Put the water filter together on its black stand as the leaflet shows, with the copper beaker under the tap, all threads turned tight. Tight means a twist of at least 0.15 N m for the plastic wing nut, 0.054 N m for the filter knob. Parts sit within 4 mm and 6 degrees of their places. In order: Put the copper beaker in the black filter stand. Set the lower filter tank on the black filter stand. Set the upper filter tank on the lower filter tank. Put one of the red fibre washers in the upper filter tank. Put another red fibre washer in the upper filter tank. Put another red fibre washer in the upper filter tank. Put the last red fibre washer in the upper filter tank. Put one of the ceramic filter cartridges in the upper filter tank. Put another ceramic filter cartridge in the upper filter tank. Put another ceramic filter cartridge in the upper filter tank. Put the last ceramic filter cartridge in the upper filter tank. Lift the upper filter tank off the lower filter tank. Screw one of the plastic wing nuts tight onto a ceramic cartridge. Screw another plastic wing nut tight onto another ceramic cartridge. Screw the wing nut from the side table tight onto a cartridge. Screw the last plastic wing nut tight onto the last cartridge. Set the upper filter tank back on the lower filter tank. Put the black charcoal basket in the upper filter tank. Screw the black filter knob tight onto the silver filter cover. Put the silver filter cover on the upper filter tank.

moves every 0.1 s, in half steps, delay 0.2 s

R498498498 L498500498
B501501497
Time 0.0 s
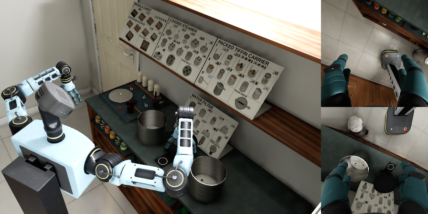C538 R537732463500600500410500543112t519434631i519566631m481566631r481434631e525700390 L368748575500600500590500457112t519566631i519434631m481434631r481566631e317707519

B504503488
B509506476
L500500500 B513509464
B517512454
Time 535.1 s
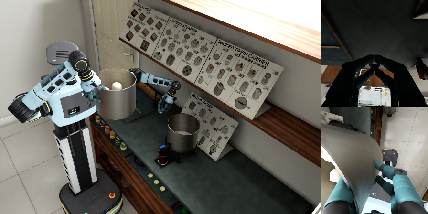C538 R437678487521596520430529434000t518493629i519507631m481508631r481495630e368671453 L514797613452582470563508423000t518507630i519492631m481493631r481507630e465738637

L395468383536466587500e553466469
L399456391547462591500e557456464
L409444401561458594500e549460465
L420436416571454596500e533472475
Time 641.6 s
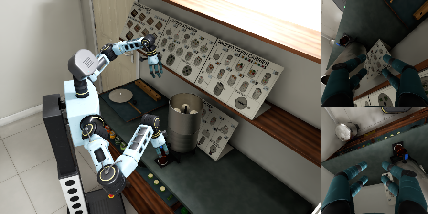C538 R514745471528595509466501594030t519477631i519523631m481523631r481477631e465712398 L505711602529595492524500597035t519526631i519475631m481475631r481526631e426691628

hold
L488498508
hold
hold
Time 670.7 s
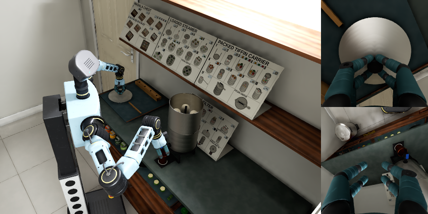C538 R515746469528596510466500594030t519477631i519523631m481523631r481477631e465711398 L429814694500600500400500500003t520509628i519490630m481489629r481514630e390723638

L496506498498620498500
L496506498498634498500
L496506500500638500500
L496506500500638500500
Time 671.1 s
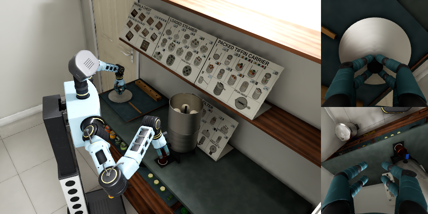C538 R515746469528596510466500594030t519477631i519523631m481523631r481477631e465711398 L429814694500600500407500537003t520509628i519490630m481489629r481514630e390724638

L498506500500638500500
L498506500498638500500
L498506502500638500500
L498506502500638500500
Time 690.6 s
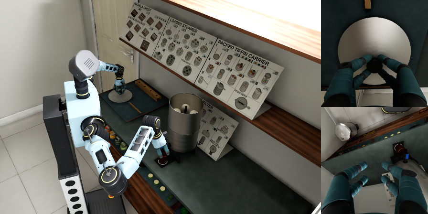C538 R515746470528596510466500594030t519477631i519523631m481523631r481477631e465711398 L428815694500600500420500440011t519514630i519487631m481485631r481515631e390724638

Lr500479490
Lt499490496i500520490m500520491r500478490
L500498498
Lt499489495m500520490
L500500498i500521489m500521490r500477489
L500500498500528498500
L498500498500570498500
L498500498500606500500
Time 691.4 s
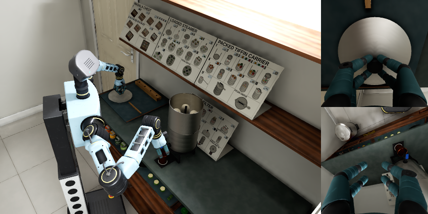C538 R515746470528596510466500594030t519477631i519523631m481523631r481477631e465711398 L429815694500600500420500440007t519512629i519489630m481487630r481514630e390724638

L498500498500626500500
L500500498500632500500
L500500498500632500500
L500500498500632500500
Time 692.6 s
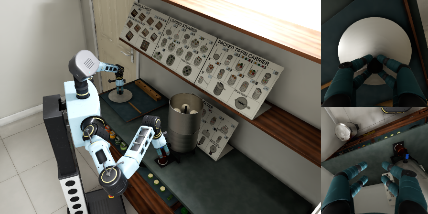C538 R515746470528596510466500594030t519477631i519523631m481523631r481477631e465711398 L429815694500600500493500600007t519512629i519489630m481488630r481514630e389725638

L500500498500634500500
L500500498500634500500
L500500498500634500500
L500500496500632500500
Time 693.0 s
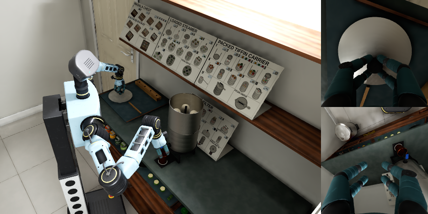C538 R515746470528596510466500594030t519477631i519523631m481523631r481477631e465711398 L428815694500600500565500576007t519512629i519489630m481488630r481514630e389725638

L500500496500632498500
L500500496500632498500e500498500
L498500498500634498500
L498500498500634500500
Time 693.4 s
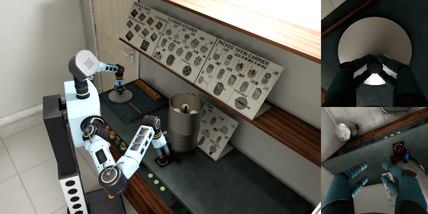C538 R515746470528596510466500594030t519477631i519523631m481523631r481477631e465711398 L429815694500600499600500508007t519512629i519489630m481487630r481514630e389726638

L498500498502634500500
L498500498502632500500
L498500498500632500500
L498500498500632500500
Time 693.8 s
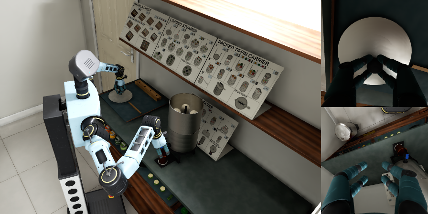C538 R515746470528596510466500594030t519477631i519523631m481523631r481477631e465711398 L429815694500600500577500436007t519512629i519489630m481487630r481514630e390726638

L498500498500634500500
L498500498500634498500
L496500498500632500500
L496500498500606500500
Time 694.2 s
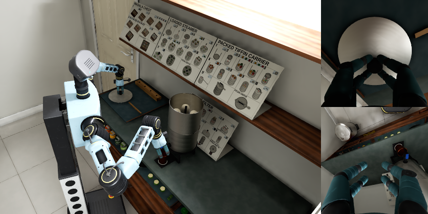C538 R515746470528596510466500594030t519477631i519523631m481523631r481477631e465711398 L429815694500600500510500400007t519512629i519489630m481488630r481514630e389726638

L496500498500564500500
hold
hold
hold
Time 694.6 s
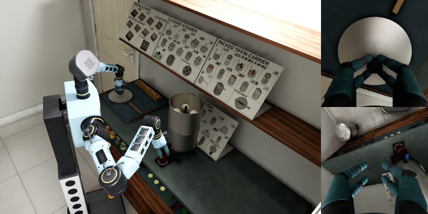C538 R515746469528596510466500594030t519477631i519523631m481523631r481477631e465711398 L429815694500600500455500411007t519512629i519489630m481487630r481514630e389726638

Li501520490m501520490r501478489
Lt500495498i500510496m500510496r500489496
Lt500501500i500499500m500499500r500501500
Lt500502500i500498500m500498500r500502500
Lt500504500i500496500m500496500r500504500
Lt500504500r500504500
Li500497500m500497500
Lm500498500
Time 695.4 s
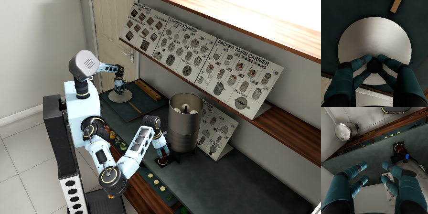C538 R515746469528596510466500594030t519477631i519523631m481523631r481477631e465711398 L429815694500600500454500411012t519514629i519486631m481485630r481516631e389726638

hold
Lt500499500i500499500
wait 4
L498498498
L498498498500470500500e506492502
L498498498500422500500
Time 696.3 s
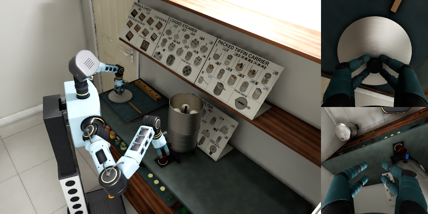C538 R515746470528596510466500594030t519477631i519523631m481523631r481477631e465711398 L429815694500600500454500411018t519517630i519483631m481482630r481520631e389726638

L498496498500380500500
L498498498500358500500i500501500
L498498498500352500500
L498498498500350500500
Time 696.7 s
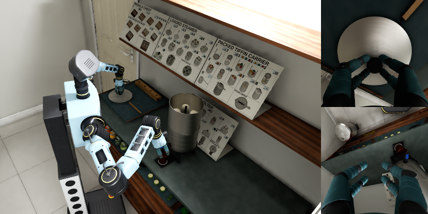C538 R515746470528596510466500594030t519477631i519523631m481523631r481477631e465711398 L429815694500600500487500401018t519517630i519483631m481482630r481520631e389725638

L498498498500350500500
L498498498500350500500
L498498498500350500500
L498498498500350500500
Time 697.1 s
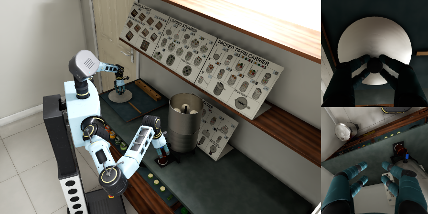C538 R515746470528596510466500594030t519477631i519523631m481523631r481477631e465711398 L428815694500600500567500426017t519517630i519483631m481482630r481520631e389725638

L498498498500350500500
L498498498500350502500
L500498498500350502500
L500498498500350500500
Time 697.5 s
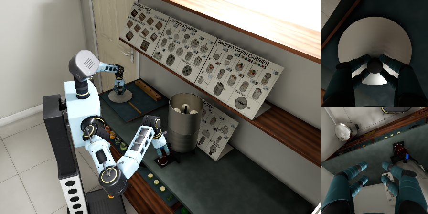C538 R515746470528596510466500594030t519477631i519523631m481523631r481477631e465711398 L428815694500600500600500505017t519517630i519483631m481482630r481520631e389725638

L500498498500380500500
L498498498500426500500t499502501i500497500m500499500
Lt499503501i500496500m500498500r500501500
hold
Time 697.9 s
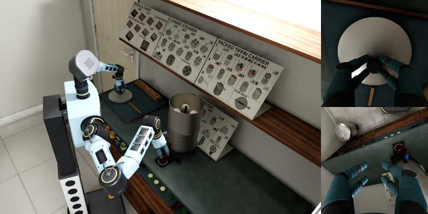C538 R515746470528596510466500594030t519477631i519523631m481523631r481477631e465711398 L428815694500600500563500578017t519517630i519483631m481482630r481520631e389725638

Lt500503501m500498501
hold
Lt500496500i500504500m500504500r500496500
Lt500495500m500505500
Lt500495500m500505500r500496500
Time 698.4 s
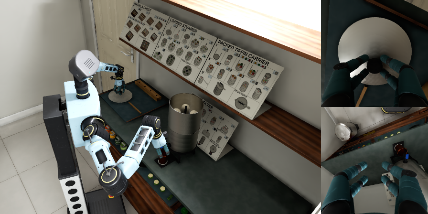C538 R515746470528596510466500594030t519477631i519523631m481523631r481477631e465711398 L428815694500600499552500586024t519520631i519480631m481479631r481520631e389725638

Lt500496500i500504500m500505500r500496500
Lt500499500i500504500m500499500r500501500
Lt500501500m500499500r500501500
Lt500501500i500501501
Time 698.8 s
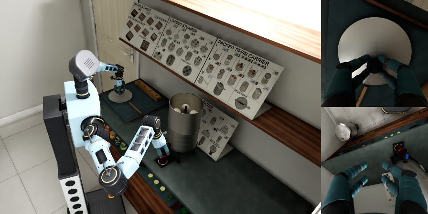C538 R515746470528596510466500594030t519477631i519523631m481523631r481477631e465711398 L428815694500600499552500586015t519515631i519484631m481484631r481517631e389725638

Lt500493498i500507498m500510497r500490497
Lt500489496i500513494m500517494r500484494
Lt500488495i500516492m500519492r500482493
hold
hold
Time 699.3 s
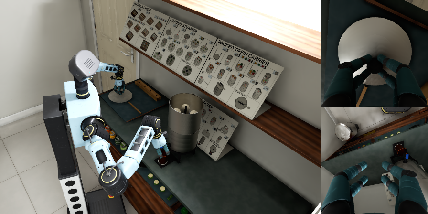C538 R515746470528596510466500594030t519477631i519523631m481523631r481477631e465711398 L428815694500600499552500586008t519512630i519488630m481485631r481515630e389725638

Lm500517493r500483493
Li500514494m500518492r500482493
Lr500482492
L500500498t499491497m500519492r500481492
Li500515493m500519491
Li500516493m500520491
L500500498500510500500r500480491
L500502498500546500500t499490495i500517491m500522489r500479490
L498502498500586500500t499489495i500519490m500524488r500477489
L498502498502616500500t500488494m500523489r500478489
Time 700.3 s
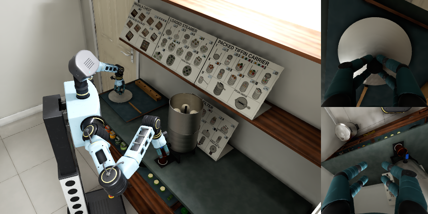C538 R515746470528596510466500594030t519477631i519523631m481523631r481477631e465711398 L428815694500600499554500584006t519511630i519489630m481486631r481515630e389725638

L498500498502628500500
L498500498500632500500
L498500498500632500500
L498500496500632500500
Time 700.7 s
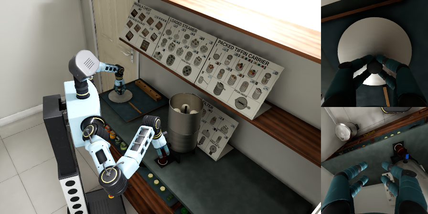C538 R515746470528596510466500594030t519477631i519523631m481523631r481477631e465711398 L428815694500600500594500535005t520510629i519489629m481486630r481515630e389726638

L498500496500632498500e504494502
L498500496500632500500
L498500498500630500500
L498502498500630500500
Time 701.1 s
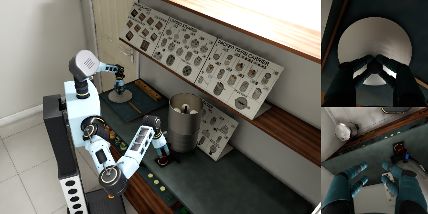C538 R515746470528596510466500594030t519477631i519523631m481523631r481477631e465711398 L428815694500600499591500459004t520510629i519489629m481486630r481515630e389726638

L498502498500630498500
L496500498500630498500
L496500498500624498500
L498500498500598500500
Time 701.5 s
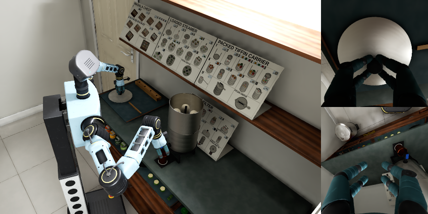C538 R515746469528596510466500594030t519477631i519523631m481523631r481477631e465711398 L429815694500600500538500408004t520510629i519489629m481487630r481515630e390725638

L500500500500568500500
L500500500500546500500
L498500500500534498500
L498500498500522498500
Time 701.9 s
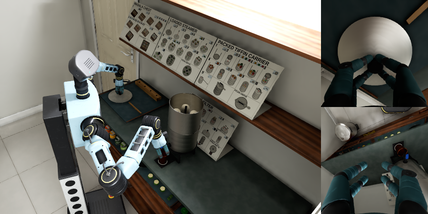C538 R515746470528596510466500594030t519477631i519523631m481523631r481477631e465711398 L428815694500600500485500401003t521509628i519489629m481489630r481515630e390726638

hold
L498500498500504500500
hold
hold
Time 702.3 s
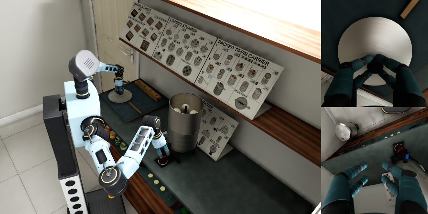C538 R515746470528596510466500594030t519477631i519523631m481523631r481477631e465711398 L428815694500600500473500404003t521509628i519489629m481489630r481515630e389725638

L498494498
L498486498
L498472500
L500458498
L502442494
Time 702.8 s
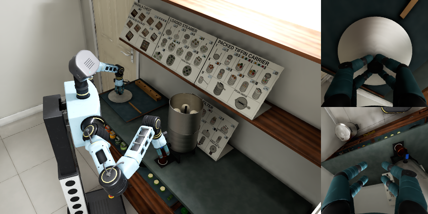C538 R515746470528596510466500594030t519477631i519523631m481523631r481477631e465711398 L428815694500600499473499404003t521509628i519489629m481489630r481515630e389725638

L508430484500502500500
L519418471500504500500
L531412457
L542408441500506500500
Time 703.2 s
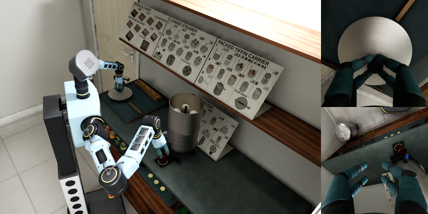C538 R515746470528596510466500594030t519477631i519523631m481523631r481477631e465711398 L429807693500600500473500404003t521509628i519489629m481489630r481515630e385721638

L548406431500506500500
L554404424500508500500
L560400420500508500500
L562400418498508500500
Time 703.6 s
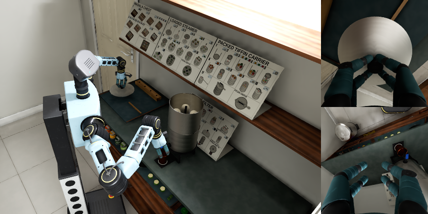C538 R515746470528596510466500594030t519477631i519523631m481523631r481477631e465711398 L435792685500600500470500405003t521509628i519489629m481489630r481515630e379716637

L562398418498508500500
L560402420498508500500
L558404422498508500500
L558404422498508500500
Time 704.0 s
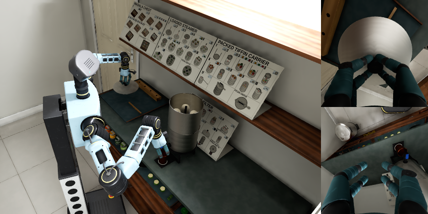C538 R515746470528596510466500594030t519477631i519523631m481523631r481477631e466711398 L445776672500600501465500406003t521509628i519489629m481489630r481515630e377714637

L558400420498508500500
L560398416498508500500
L560400416500508500500e566496510
L556410424500508500500e568492506
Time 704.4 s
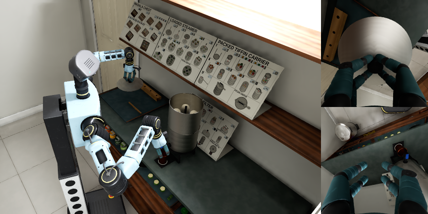C538 R515746470528596510466500594030t519477631i519523631m481523631r481477631e465711398 L455759659500600500461500408003t521509628i519489629m481489630r481515630e382714638

Re500496500 L548422435500508500500e562490504
L533442451
L523458467
L511476480498502500500
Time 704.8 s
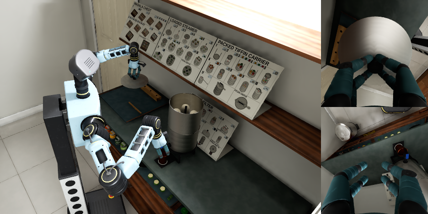C538 R515746470528596510466500594030t519477631i519523631m481523631r481477631e465710398 L465744647500600501457501410003t521509628i519489629m481489630r481515630e393713639

hold
hold
hold
hold
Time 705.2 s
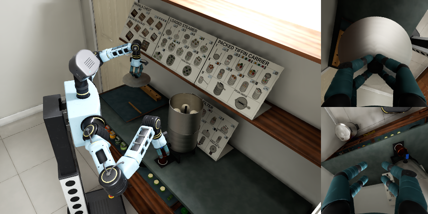C538 R515746469528596510466500594030t519477631i519523631m481523631r481477631e465711398 L469739642500600500455500411003t521509628i519489629m481489630r481515630e397712639

hold
hold
hold
L496498500
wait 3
B500499499
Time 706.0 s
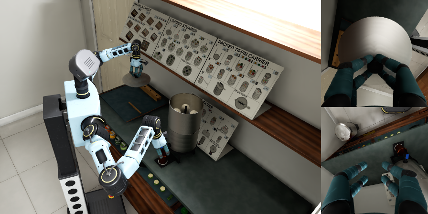C538 R515746470528596510466500594030t519477631i519523631m481523631r481477631e465711398 L468739643500600500455500411003t521509628i519489629m481489630r481515630e397712639

B503494490
B506483473
B510472455
B513463442
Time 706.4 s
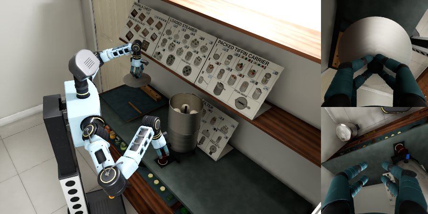C538 R515745467528595509468501595030t519477631i519523631m481523631r481477631e465711397 L471739641500600499454500411003t521509628i519489629m481489630r481515630e399712639

B515460437
B514461438
B511467448
B508477463
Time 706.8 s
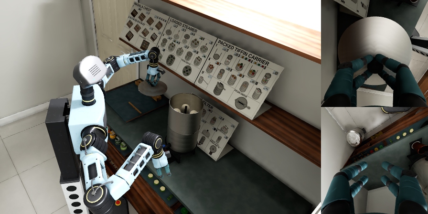C538 R518747434529596505484500599030t519477631i519523631m481523631r481477631e456711377 L503739613500600500440500420003t521509628i519489629m481489630r481515630e428712626

B504489483
hold
hold
hold
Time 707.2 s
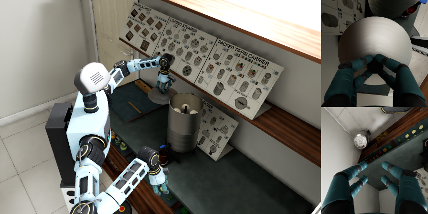C538 R515746417530595503493500600030t519477631i519523631m481523631r481477631e448711363 L516738596500600500433500426003t521509628i519489629m481489630r481515630e447712614

hold
hold
hold
hold
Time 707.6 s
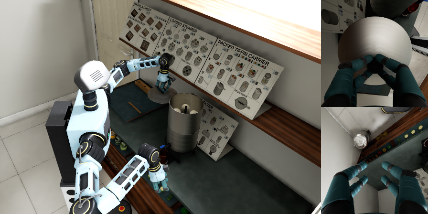C538 R515746419529596502492500600030t519477631i519523631m481523631r481477631e448711363 L516739599500600500433500426003t521509628i519489629m481489630r481515630e447712614

hold
hold
hold
hold
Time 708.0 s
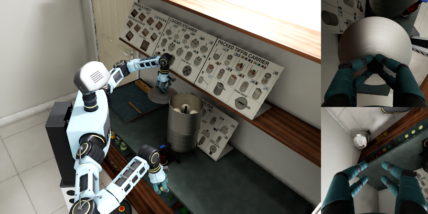C538 R515746419530596502492500600030t519477631i519523631m481523631r481477631e448711363 L516739598500600500433500426003t521509628i519489629m481489630r481515630e447712614

hold
L492488492
L486474484
L477450467500502500500
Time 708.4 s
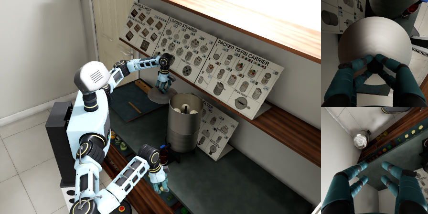C538 R515746419529596502492500600030t519477631i519523631m481523631r481477631e448711363 L516739598500600500433500426003t521509628i519489629m481489630r481515630e447712614

L469430453500504500500e500462496
L462410439500506500500e494432496
L454396429500506500500e490410492
L450390425500506500500e488404486
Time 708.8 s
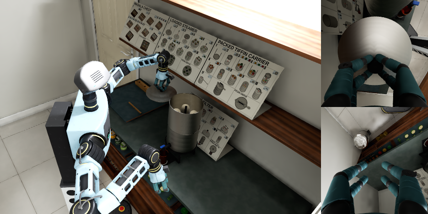C538 R515746419529596502492500600030t519477631i519523631m481523631r481477631e448711363 L513731592500600500432500427003t521509628i519489629m481489630r481515630e447710614

L452390425e491404480
L470404423500506502500e507412472
L496420418e527422463
L535446409498506502500e553430449
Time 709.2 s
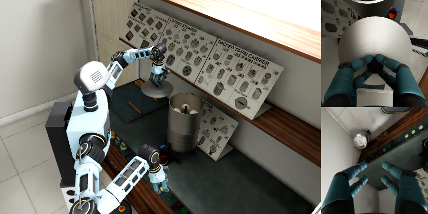C538 R515746419530596502492500600030t519477631i519523631m481523631r481477631e448711363 L506713580501600500429501429003t521509628i519489629m481489630r481515630e445695612

L567468402498506500500e566430436
L589486398500506500500e576438424
L597494401500506498500e582448414
L599498401500506498500e585464408
